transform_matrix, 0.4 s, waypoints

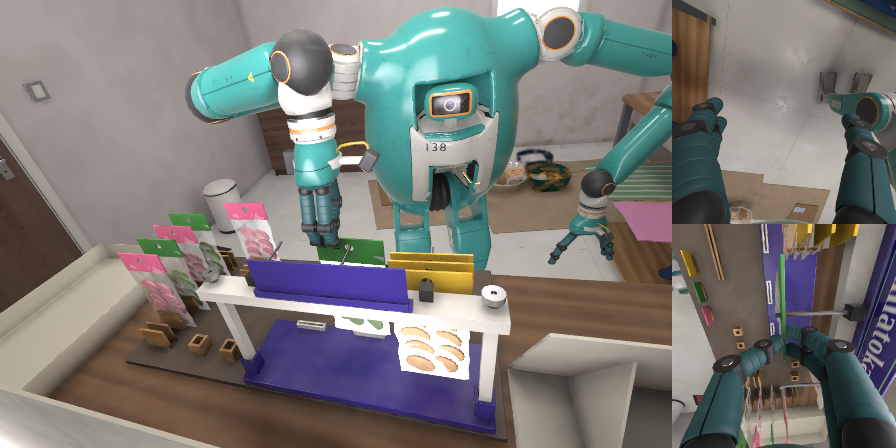R 491 -280 1024, 8 -4 -100, 96 -26 9, 0, tips 0 -8 145, 12 8 146, -12 7 146. L 117 364 589, 0 0 -100, -1 -100 0, 126, tips 0 75 145, 12 -74 147, -12 -74 147. Base. Camera 909 -218 1298, -85 -10 -52, -1 98 -18
right matrix: 0.262 0.962 0.077 0.491 0.965 -0.259 -0.043 -0.280 -0.022 0.085 -0.996 1.024; gripper: 0.000; thumb: 0.000 -0.008 0.145; index: 0.012 0.008 0.146; middle: -0.012 0.007 0.146
left matrix: 1.000 -0.008 -0.001 0.117 -0.008 -1.000 -0.003 0.364 -0.001 0.003 -1.000 0.589; gripper: 0.126; thumb: 0.000 0.075 0.145; index: 0.012 -0.074 0.147; middle: -0.012 -0.074 0.147
base: 0.000 0.000 0.000

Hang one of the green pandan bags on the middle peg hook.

right matrix: 0.262 0.962 0.079 0.517 0.965 -0.259 -0.044 -0.288 -0.022 0.087 -0.996 1.023; thumb: 0.000 0.001 0.140; index: 0.012 0.001 0.143; middle: -0.012 -0.001 0.143
left matrix: 1.000 0.001 0.000 0.117 0.001 -1.000 -0.001 0.364 0.000 0.001 -1.000 0.589
